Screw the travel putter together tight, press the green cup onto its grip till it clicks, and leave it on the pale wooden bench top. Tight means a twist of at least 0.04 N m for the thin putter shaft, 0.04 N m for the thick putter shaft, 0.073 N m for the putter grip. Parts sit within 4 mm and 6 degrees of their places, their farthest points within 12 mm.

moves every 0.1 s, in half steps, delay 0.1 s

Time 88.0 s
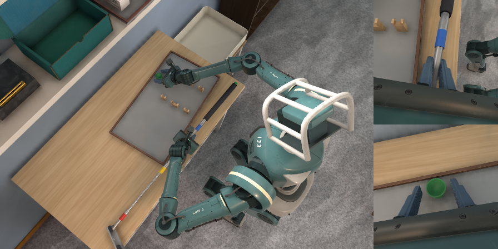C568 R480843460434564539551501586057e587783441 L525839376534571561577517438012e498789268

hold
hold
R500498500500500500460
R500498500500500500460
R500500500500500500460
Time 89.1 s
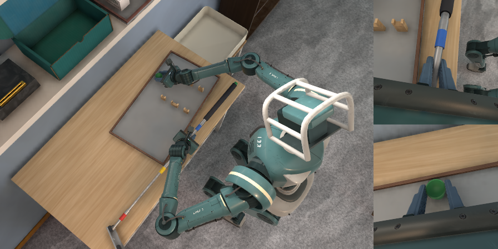C568 R480843461434564539551501586035e587783441 L525839376534571561577517438012e498789268

R502484501
R507468500496502500500
R516458501487506501500
R533452500476510504500
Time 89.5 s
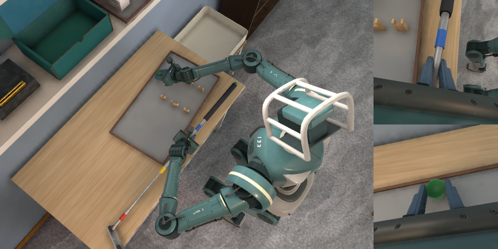C568 R481838460434565538552503585035e588781442 L525839376534571561577517438012e498789268

R551452502468514506500e558466547
R570456502459518505500
R585464505455520504500
R591472506453522503500
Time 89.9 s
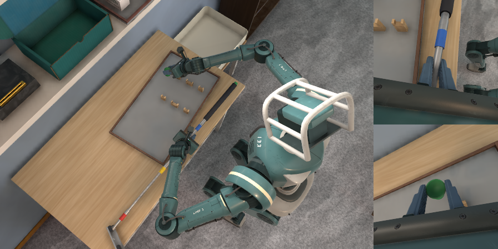C568 R494828461435571528561527574035e599775452 L525839376534571561577517438012e498789268

R596478510453522503500
R599484509455522500500
R599490509456522498500
R599494509459522497500e595494516
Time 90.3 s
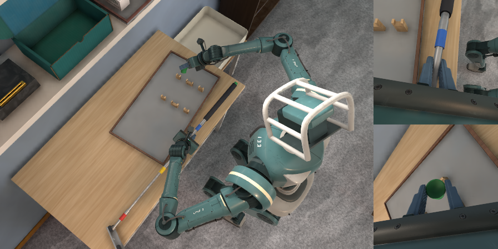C568 R515823462437577513571550549035e621773461 L525839376534571561577517438012e498789268

R601498510460522496500e592494509
R600500507461522494500e593496503
R600504507462522492500e588498497
R600506507462522490500
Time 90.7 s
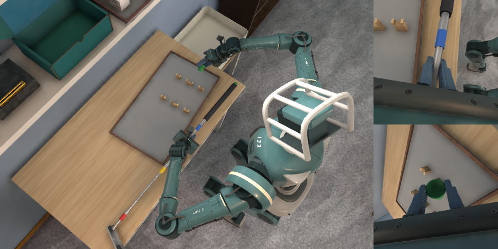C568 R537822464440580500578559520035e642772463 L525839376534571561577517438012e498789268

R602508504462524490500
R603512502460526488500
R603514499459526486500
R600518496457528482500
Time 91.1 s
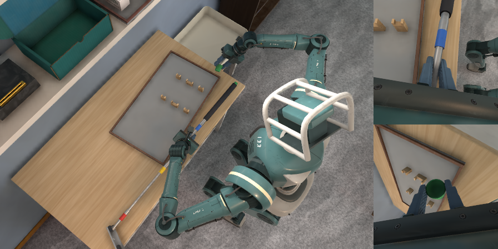C568 R560824465445582486583554487035e661772460 L525839376534571561577517438012e498789268

R598520492456530479500
R589520484457530477500
R579522477459530476500
R562522473463528476500
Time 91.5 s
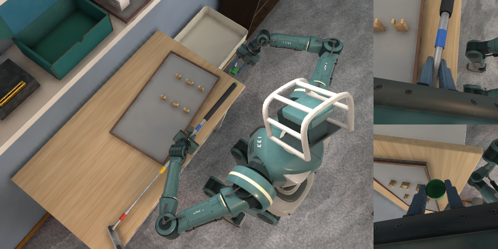C568 R581828462453583471583531454035e675771454 L525839376534571561577517438012e498789268

R543518470468524479500
R523512472476516485500
R509508475486510489500
R499504483494504494500
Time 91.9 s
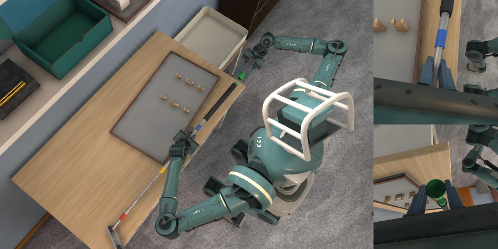C568 R589832456458581460577508436035e679771452 L525839376534571561577517438012e498789268

R495502490
hold
hold
hold
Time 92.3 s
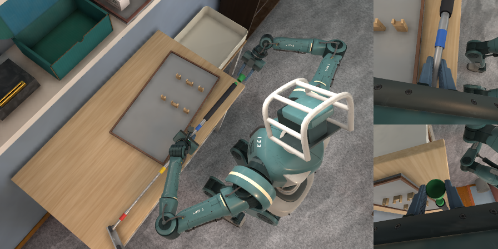C568 R588832454459581459576506436035e679771452 L525839376534571561577517438012e498789268

R497498498
R494496494
R490494489499500502500
R487492487
R487490487
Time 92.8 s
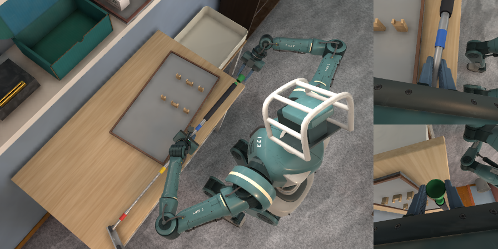C568 R587831452459581459576506436035e678771452 L525839376534571561577517438012e498789268

R488490485
R488494485
R489498488
R490500489
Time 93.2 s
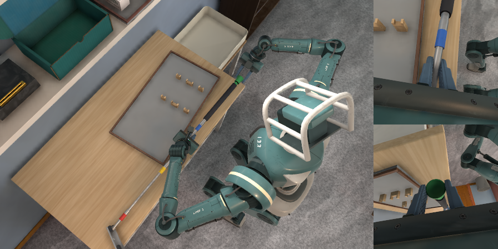C568 R584830449459581458576506436035e677771453 L525839376534571561577517438012e498789268

R492500490
R492500490
R494502491
R495502492
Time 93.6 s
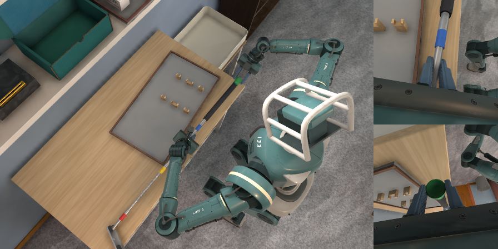C568 R582830447459581458576506436035e676772454 L525839376534571561577517438012e498789268

R495500492
hold
hold
hold
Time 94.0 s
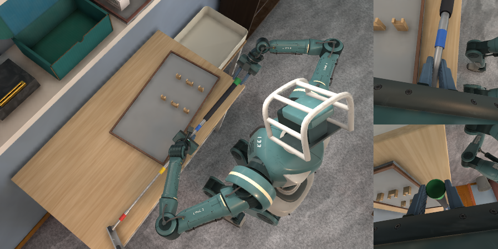C568 R581830446459581459576506435035e675772454 L525839376534571561577517438012e498789268

hold
R495500492 L505496503
R494502491 L506496506
R493502488 L507496507
R491502485 L509496508
R490500482 L511496512
R489500481 L513496513
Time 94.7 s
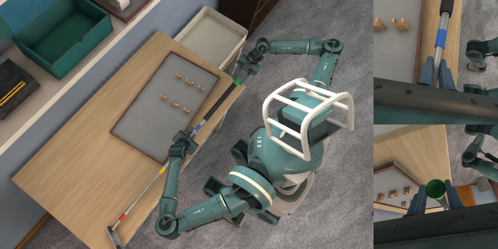C568 R581830446459582459576506435035e675772454 L525839376534571561577517438012e498789268

R486502477496498502500 L515494514
R485502476 L518494516
R484502473 L519494519
R483502470 L522494521
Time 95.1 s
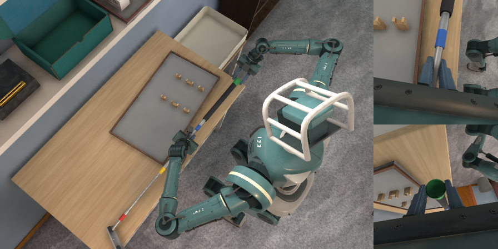C568 R581830446459582460575506435035e675772454 L524839376533572561577516439012e498789268

R480502468 L524494522
R479502465 L525492523
R478502464 L526492526
R479502463 L528492527
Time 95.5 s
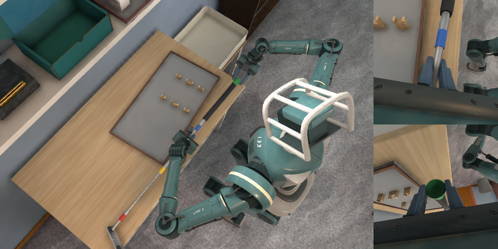C568 R581830446459583461576506435035e675772454 L524839376533573561577516439012e498789268

R477502462
L529492528
hold
hold
R479504463 L528492527
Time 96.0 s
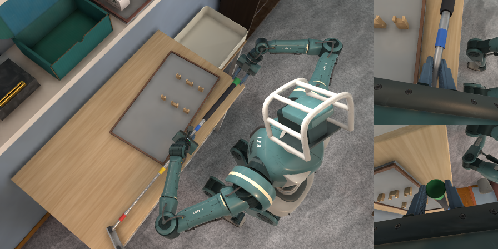C568 R581830446460583461576507435035e675772454 L524839376532573560577516439012e498789269

R481504466 L527492525
R483502470 L525492521
R487502475 L520494517
R490502479 L517494514
R494502484 L512494510
R495502490 L510494506
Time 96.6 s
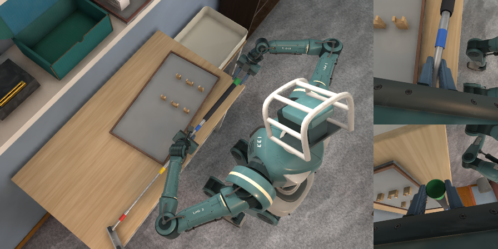C568 R581830446459582460576506435035e675772454 L524839376532573560577516439012e498789268

R499502494 L507494504
R499502497 L505496503
R501502498 L504496500
L503494499
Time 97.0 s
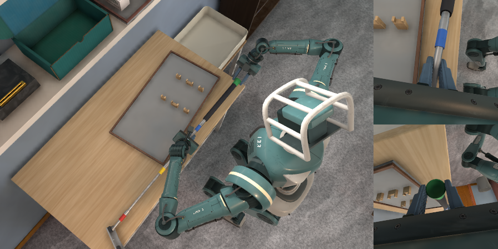C568 R581830446459581459576506435035e675772454 L525839376533573560577516439012e498789268

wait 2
R502500501
hold
L500496500
R503502502 L499496497
hold
R504502505
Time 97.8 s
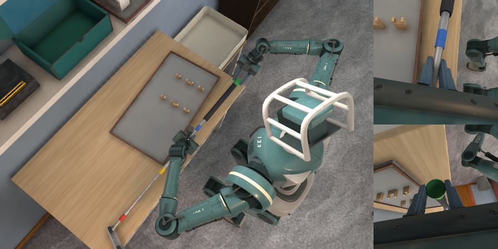C568 R581830446458581459576506435035e675772454 L525839376533572561577516438012e498789268

hold
L498496496
hold
hold
R505502503497500498500 L498496496500502496500
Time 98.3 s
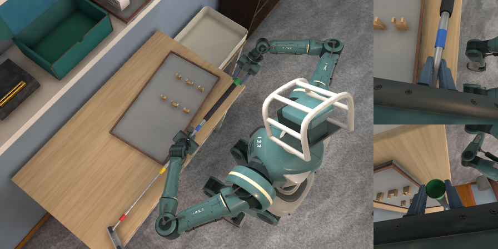C568 R581830446458581458576506435035e675772454 L525839376533572561577516438012e498789268

R505504503496500495500 L498498496497502493500
R505508503493500493500 L498498496494502491500
R504510505489500491500 L498500496492502490500
R504510505492500490500 L498500496492502490500
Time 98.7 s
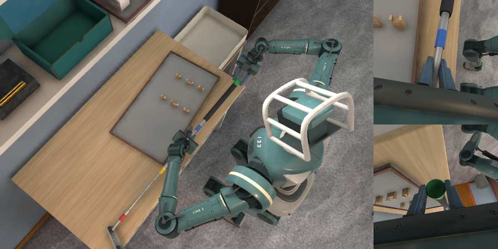C568 R581831446461580455576500435035e674772454 L525840376537573558577511437012e498789269

R505512503493500493500 L498500496494502491521
R505514503493500496500 L498502496
R503516502 L499506494497500498500
R502522501496500500500e492498505 L499502494
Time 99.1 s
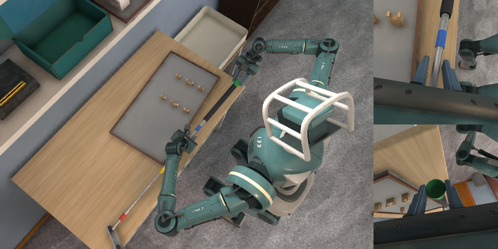C568 R582834446464580452575494434035e672773456 L525840375540573555577505436030e497790270

R502532501494500501500 L497488493
R502538501493500503500 L491470487
R503542499493500503500 L486458481
R503534499493500503500 L484446478
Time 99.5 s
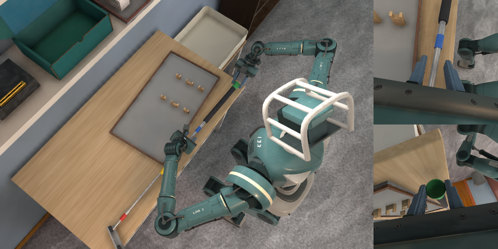C568 R582842447462578450575494434035e670774456 L523836373540574554577504437033e498788269

R501526498 L481438474
R501518498 L480434473
R501514498496500500500 L480434473
R500510500 L483442475
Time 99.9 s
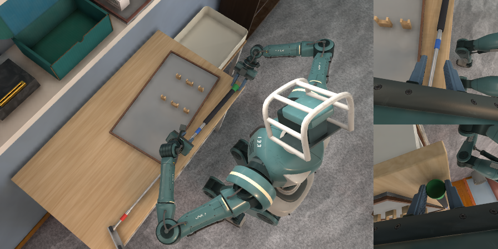C568 R582847447461576448575494435035e669776457 L519822367540574554577504437033e499782263

R500504500 L487452480
R500504500 L490466486
L493480493
hold
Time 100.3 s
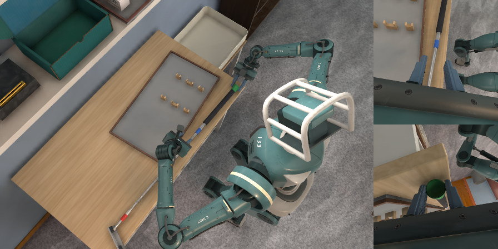C568 R582848447461576448575494435035e669776457 L516813363540574554577504436033e500778259

L497498501
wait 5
L499502502
hold
hold
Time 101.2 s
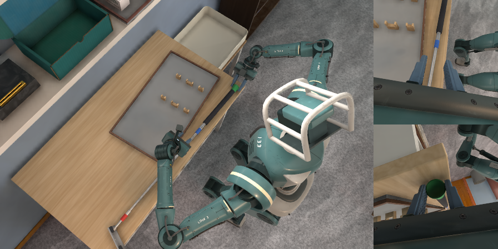C568 R582848447462576447575493435035e668777457 L516812363540574554577504437033e500778259

hold
R500504500500500500514
hold
hold
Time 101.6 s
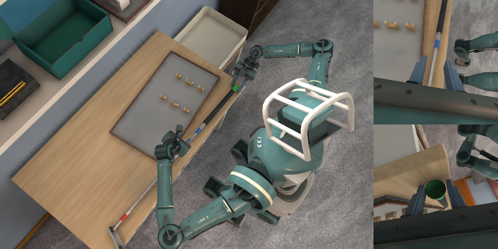C568 R582849447462576448575493435045e668777457 L515812363540574554577504437033e500778259

R500500500
R502494501
R502486504
R505468508
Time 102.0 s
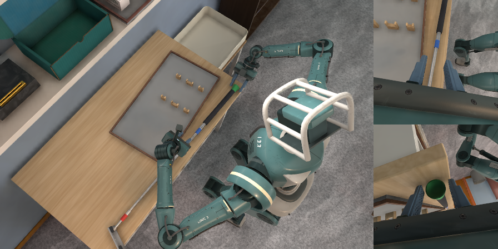C568 R583848447462576447575493435049e669777457 L515812363540574554577504437033e500778259

R507448512
R511432516
R512422518
R512422518
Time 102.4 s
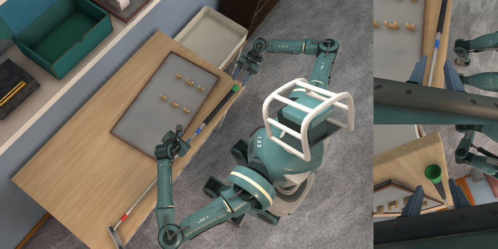C568 R584835450461576448575493435049e672774455 L515812363540574554577504437033e500778259

R511430516
R510444514
R506462509
R504480505
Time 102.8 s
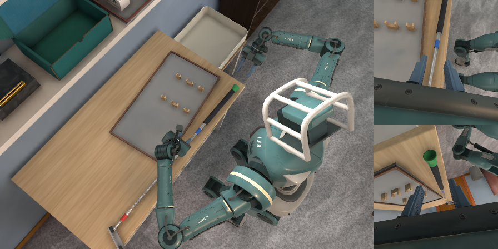C568 R587821453461576447575493435049e676771454 L515812363540574554577504437033e500778259

R501492503
hold
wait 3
R498502499
hold
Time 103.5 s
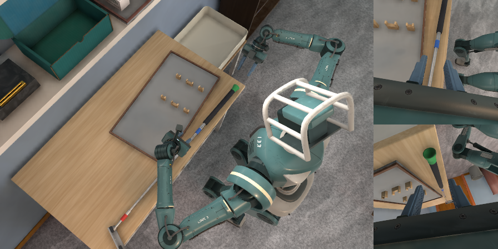C568 R587819453461576447575493435049e676771454 L515812363540574554577504437033e500778259

hold
hold
hold
hold
